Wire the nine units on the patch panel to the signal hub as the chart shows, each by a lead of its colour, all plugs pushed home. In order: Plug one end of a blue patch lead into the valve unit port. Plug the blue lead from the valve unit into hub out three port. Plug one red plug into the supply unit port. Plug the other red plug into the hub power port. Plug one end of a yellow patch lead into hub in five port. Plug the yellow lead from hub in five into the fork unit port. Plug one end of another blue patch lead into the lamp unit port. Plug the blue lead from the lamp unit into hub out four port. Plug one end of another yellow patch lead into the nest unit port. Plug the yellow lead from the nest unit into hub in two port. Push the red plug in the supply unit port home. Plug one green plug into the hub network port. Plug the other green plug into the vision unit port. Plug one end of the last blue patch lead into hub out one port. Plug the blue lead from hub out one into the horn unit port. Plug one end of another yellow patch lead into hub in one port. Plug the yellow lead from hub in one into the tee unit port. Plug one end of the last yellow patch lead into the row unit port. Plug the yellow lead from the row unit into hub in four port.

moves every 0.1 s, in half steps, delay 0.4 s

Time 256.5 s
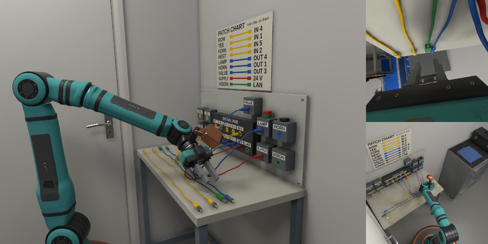C510 R520587450546558432582500557031

R500538498
R504528498
R510518498
R514508497
R514502491
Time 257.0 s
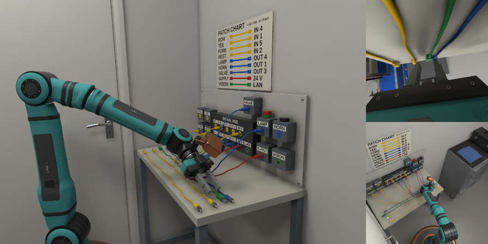C510 R521596448549557434580501560031

R513498483
R511498477
R509498476
R507498480
R503498488
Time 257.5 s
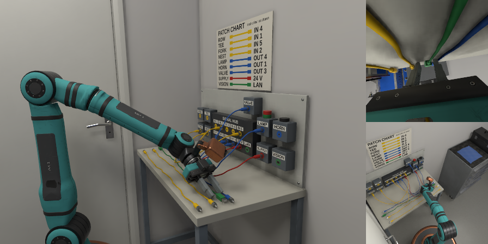C510 R524598447549558435580501560031

hold
hold
hold
R498498500500500500469
hold
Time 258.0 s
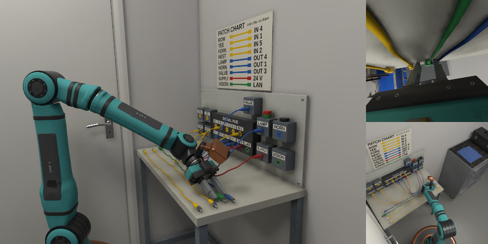C510 R526598444549558435580501560031

hold
hold
hold
hold
hold
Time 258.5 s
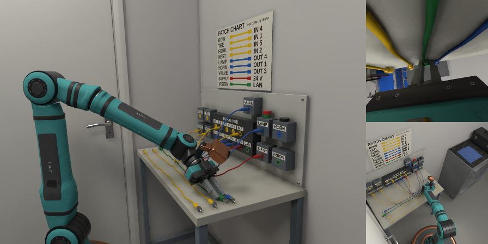C510 R526598444549558435580501560015

hold
hold
hold
hold
hold
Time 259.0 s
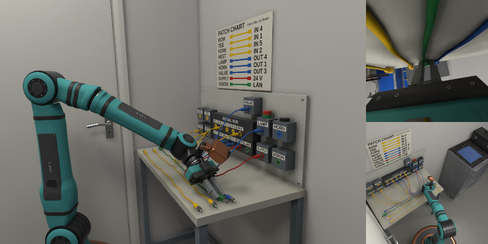C510 R526598444549558435580501560015

hold
hold
hold
R494472502500502498500
R486444507500504498500
R467416516500498498500
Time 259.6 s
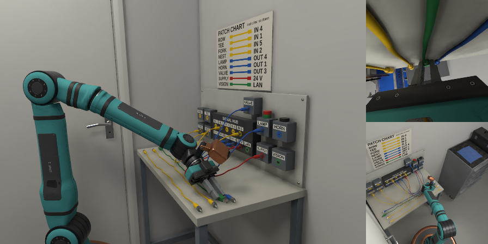C510 R526598444549558435580501560015

R446402529500488498500
R424400542500472498500
R407404555500460500500
R400412571500452500500
R404422585500450500500
